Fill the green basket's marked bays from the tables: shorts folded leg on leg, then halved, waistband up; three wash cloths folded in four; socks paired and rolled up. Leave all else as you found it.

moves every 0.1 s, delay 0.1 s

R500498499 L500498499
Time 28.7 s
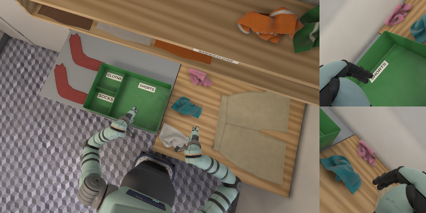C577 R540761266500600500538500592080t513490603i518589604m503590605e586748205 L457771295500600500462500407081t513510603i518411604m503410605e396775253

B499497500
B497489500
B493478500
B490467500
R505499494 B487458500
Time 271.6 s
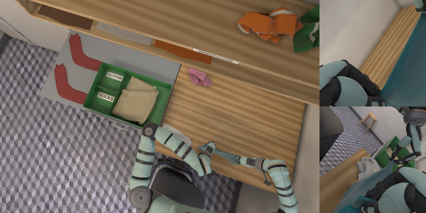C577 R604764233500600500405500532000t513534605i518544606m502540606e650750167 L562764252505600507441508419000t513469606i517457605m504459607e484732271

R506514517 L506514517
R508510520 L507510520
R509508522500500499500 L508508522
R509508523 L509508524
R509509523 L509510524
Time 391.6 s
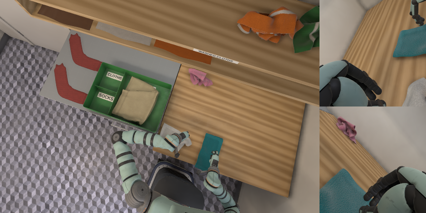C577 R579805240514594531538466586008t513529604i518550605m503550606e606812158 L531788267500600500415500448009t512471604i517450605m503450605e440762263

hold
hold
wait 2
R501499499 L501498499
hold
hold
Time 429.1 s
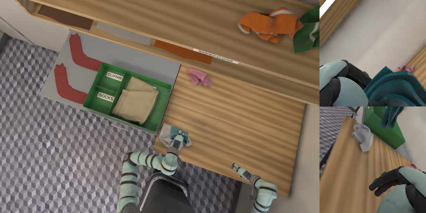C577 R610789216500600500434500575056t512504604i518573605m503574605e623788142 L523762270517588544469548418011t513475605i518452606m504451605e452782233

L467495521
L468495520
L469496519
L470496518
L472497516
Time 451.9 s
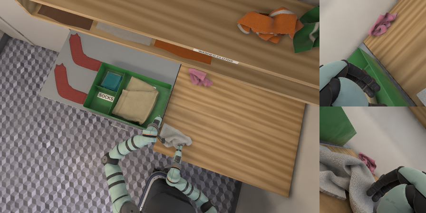C577 R526816250517585550528447580028t513519604i517560605m503560605e568809161 L494785288500600500466500406021t512477605i518443606m504444606e426771234

Rt500504500i500494500m500495500
Rt500504500i500494500m500495500
Rt500504500i500494500m500494500
Rt500504500i500494500m500494500
Rt500504500i500494500m500494500
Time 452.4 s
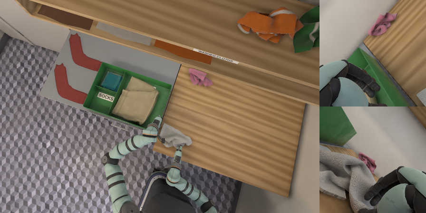C577 R526816249517585550528447580013t513525604i517551606m503552606e568809161 L494785288500600500466500406021t512477605i518443606m504444606e426771234

Rt500504500i500494500m500494500
Rt500505500i500493499m500494499
Rt499505500i500493499m500494500
Rt500506500i500494498m500494500
Rt500503499m500494499
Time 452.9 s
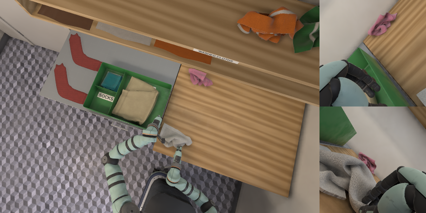C577 R526816249517585550528447580002t513529605i518544606m503544606e568809161 L494785288500600500466500406021t512477605i518443606m504444606e426771234

Rt501516494i499490496m501494496
Rt503529488i498484492m501490494
Rt504537482i497480489m501488493
hold
Ri497479488
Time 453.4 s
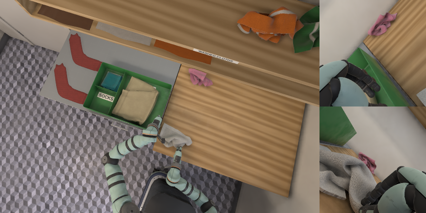C577 R526816250517585550528447580000t513530605i518541605m503541606e568809161 L494785288500600500466500406021t512477605i518443606m504444606e426771234

hold
R501498499
R501497498i497481489 L502498498t500502500i500499500m500499500
R502490495498500501500t503519491i499496497m500497496 L509499495500501502500t500506500i500494500m500494500
R503483491497500501500t502498498i501517504m499513499 L517500493500502503500
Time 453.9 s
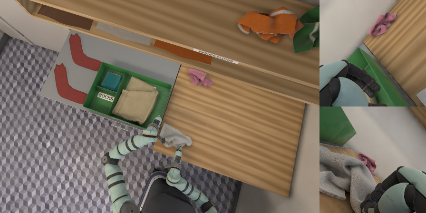C577 R527816249517585550528447580000t512533605i517534602m504541606e568809161 L494785288500600500466500406022t512478605i518443606m504443606e426771234

R506480490496500502500t501481500i501529503m499521500 L519501493501502503500
R511478491495500503500t500475501i500523502m500518500e504498503 L517501494501502504500
R517476492495499507500t500480501i498521499m500517499e514496506 L513504495500502504500
R524474493495497511500t500492500i497514498m501511499e515499501 L511506498499502503500
R532473494494496513500i497511498m501508499e519499500 L509509499499502504500
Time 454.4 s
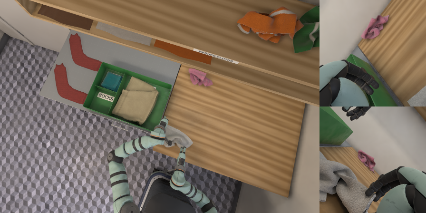C577 R531805245511590543530456584035t513514605i519561605m503564605e570809161 L502787286493600501463498407033t512483605i518438606m504438606e433771237

R539473493494496513500t500501500i498507499m501503500e531493504 L508512499500502504500
R542473493494497513500i499503500m501500500e543487507 L507514500500502503500
R543473494494497513500i499501501m501497501e541485506 L506515500500502503500
R542474495495497514500i499500501m501495501e528490501 L504516501500501503500
R539477495495499515500i499499501m501494501e518494499 L502517500500501502500
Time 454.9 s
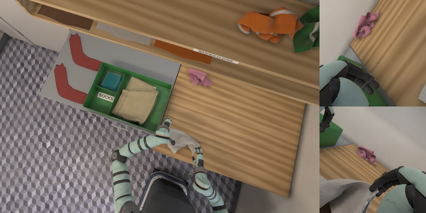C577 R552791241484593532533474591045t513513604i517570604m503572605e587804162 L506795286486599500460494409033t512483605i518438606m504438606e438774237

R537479496496500515500i499499501m501494500 L500519500499501501500
R535480498497501514500i500499501m501494500 L500520500
R534483499497502514500m501494499 L501521500
R533484500497503514500i500501500 L501521500500500501500
R531485500498502513500i500501499m501495499 L500521499
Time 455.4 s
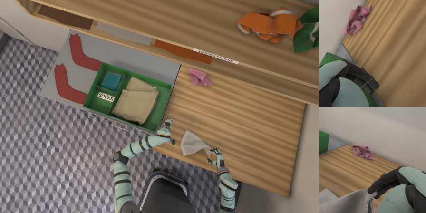C577 R571780240458587526538491592040t513513604i517566606m503567606e597801162 L507807287484599499459492409033t512483605i518438606m504438606e439779235

R526488500498502511500 L500519499500500500500
R515493500499501507500 L500511499
R505496499
Rm500498500
Ri499502501
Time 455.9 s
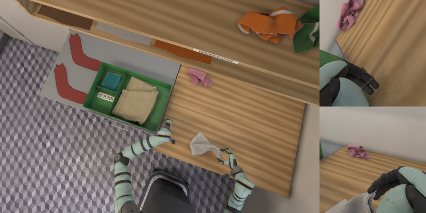C577 R582775240445580525541500591038t513513604i518565605m504564605e603798161 L507815287483599498459491409033t512483605i518438606m504438606e439782233

R499499499m500499500
hold
R499499499
R499499499 L500498500
R499499499m501500500
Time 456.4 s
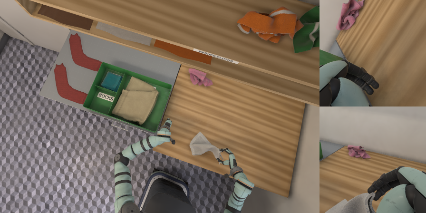C577 R582775240445580525541500591039t513514604i517566606m503564605e602798161 L507815287484599498459491409033t512483605i518438606m504438606e439782233

hold
Ri500500499
Rm500501500
hold
Ri500499500
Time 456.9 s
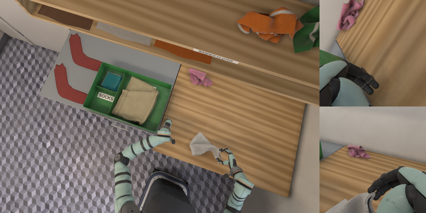C577 R582775240445580525541500591039t513514604i518566605m504564605e602798161 L507815287484599498459492409033t512483605i518438606m504438606e439782233

hold
hold
hold
Rm500501500
hold
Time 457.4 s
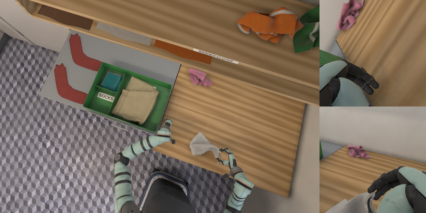C577 R582775240445580525541500591039t513514604i518566605m503565605e602798161 L507815287484599498459492409033t512483605i518438606m504438606e439782233

Ri499498501m501502500
L500495498t500499500i500502500m500502500
L500484496501503498500
L501473494502506496500
Ri500498499m500501500 L502469491503507495500
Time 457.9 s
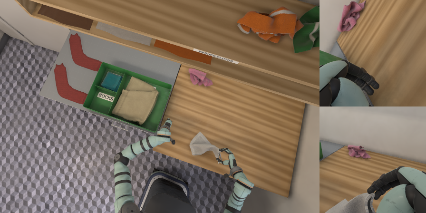C577 R582775241445580525541500591039t513514604i518566606m504566605e602798161 L507813287484599499458492410032t512483605i518438606m504439606e438781233

L503470490503508496500
L504474489503509498500
L506478488503511499500
L509481485503513501500
Ri499500500 L511481482504513503500
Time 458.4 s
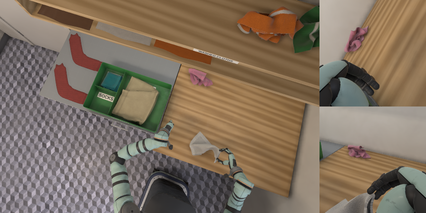C577 R582775240445580525541500591039t513514604i518564605m504566605e602798161 L509799283491599506444500417030t512482605i518439606m504440606e434777234

L513481480504514503500
L515482478504514503500
Rm500501501 L517483475504514503500
L519484473504515503500
L521485472504516503500
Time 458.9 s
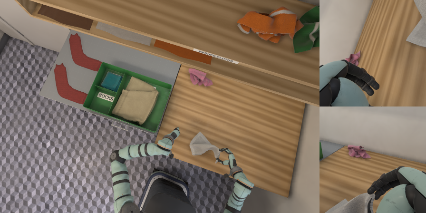C577 R582775240445580525541500591039t513514604i517565605m503566605e602798161 L517788271489598518422503437030t512482605i518439606m504440606e436773237

L522486472504515503500
L522489472504515504500
Ri500501500 L523491472504515504500e522500504
Rm500500499 L523493472505515503500
L524495472506515502500
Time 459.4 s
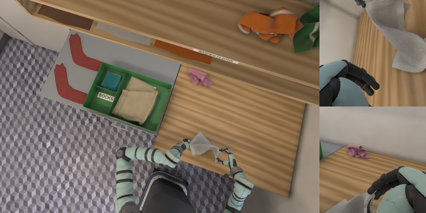C577 R582775240445580525541500591039t513514604i517565605m503566606e602798161 L530782256489595530407501463030t512482605i518439606m504440606e446770241

Rm500499500 L525496472508514501500
L526497471510513501500
L527497469510512501500
Rm501499500 L528497469510512500500
L528498470511512500500
